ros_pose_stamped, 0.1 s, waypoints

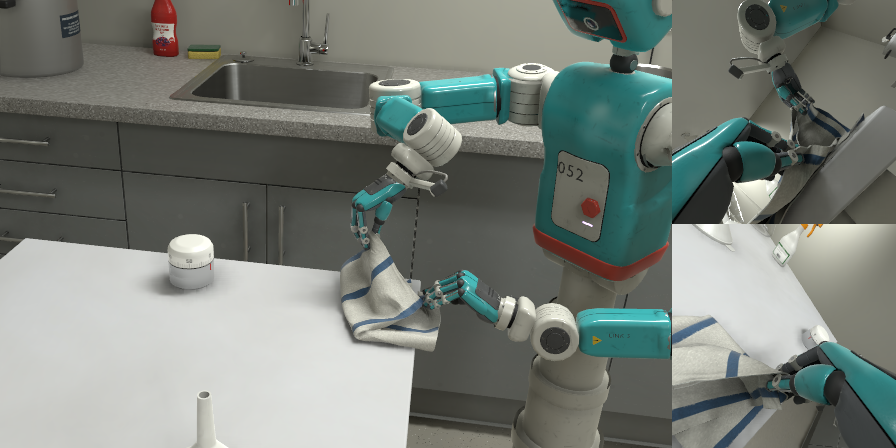R 414 -86 998, 10 11 -99, 92 -39 5, 0, tips 10 27 83, 13 36 83, 1 33 84, -8 28 80, -18 30 72. L 379 0 946, 56 -72 -41, -25 32 -91, 0, tips 13 -27 83, 16 -34 83, 3 -27 83, -8 -29 81, -18 -30 72. Camera 996 592 1452, -55 -71 -43, -80 60 4
right_pose: {position: {x: 0.4138, y: -0.0863, z: 0.9980}, orientation: {x: -0.832, y: -0.550, z: -0.073, w: 0.017}}
right_gripper: {position: 0.0000}
right_thumb: {thumb_x: 0.0097, thumb_y: 0.0266, thumb_z: 0.0831}
right_index: {index_x: 0.0127, index_y: 0.0356, index_z: 0.0834}
right_middle: {middle_x: 0.0010, middle_y: 0.0333, middle_z: 0.0842}
right_ring: {ring_x: -0.0082, ring_y: 0.0284, ring_z: 0.0803}
right_little: {little_x: -0.0176, little_y: 0.0303, little_z: 0.0722}
left_pose: {position: {x: 0.3787, y: 0.0002, z: 0.9459}, orientation: {x: -0.275, y: 0.793, z: -0.515, w: 0.175}}
left_gripper: {position: 0.0000}
left_thumb: {thumb_x: 0.0128, thumb_y: -0.0275, thumb_z: 0.0831}
left_index: {index_x: 0.0164, index_y: -0.0340, index_z: 0.0832}
left_middle: {middle_x: 0.0034, middle_y: -0.0273, middle_z: 0.0826}
left_ring: {ring_x: -0.0078, ring_y: -0.0287, ring_z: 0.0806}
left_little: {little_x: -0.0176, little_y: -0.0299, little_z: 0.0724}

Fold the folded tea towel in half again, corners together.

right_pose: {position: {x: 0.4257, y: -0.0952, z: 1.0030}, orientation: {x: -0.831, y: -0.552, z: -0.074, w: 0.015}}
right_thumb: {thumb_x: 0.0121, thumb_y: 0.0484, thumb_z: 0.0748}
right_index: {index_x: 0.0128, index_y: 0.0246, index_z: 0.0790}
right_middle: {middle_x: 0.0028, middle_y: 0.0270, middle_z: 0.0810}
right_ring: {ring_x: -0.0081, ring_y: 0.0286, ring_z: 0.0804}
right_little: {little_x: -0.0180, little_y: 0.0311, little_z: 0.0721}
left_pose: {position: {x: 0.3788, y: 0.0011, z: 0.9463}, orientation: {x: -0.272, y: 0.796, z: -0.512, w: 0.173}}
left_thumb: {thumb_x: 0.0121, thumb_y: -0.0455, thumb_z: 0.0756}
left_index: {index_x: 0.0130, index_y: -0.0230, index_z: 0.0782}
left_middle: {middle_x: 0.0033, middle_y: -0.0248, middle_z: 0.0811}
left_ring: {ring_x: -0.0078, ring_y: -0.0291, ring_z: 0.0806}
left_little: {little_x: -0.0181, little_y: -0.0315, little_z: 0.0724}
